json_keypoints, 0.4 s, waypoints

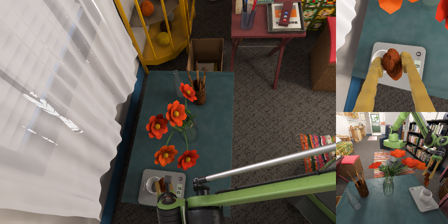R 673 720 226, 54 -9 -83, -39 -91 -16, 31. Camera 433 669 1173, 45 -15 -88, -59 -79 -17
{"arm": {"points": [608.0, 730.9, 326.3, 683.4, 743.3, 230.3, 663.2, 697.0, 222.1]}}

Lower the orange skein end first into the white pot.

{"arm": {"points": [649.6, 786.6, 327.4, 728.0, 780.0, 234.4, 713.6, 740.3, 234.6]}}
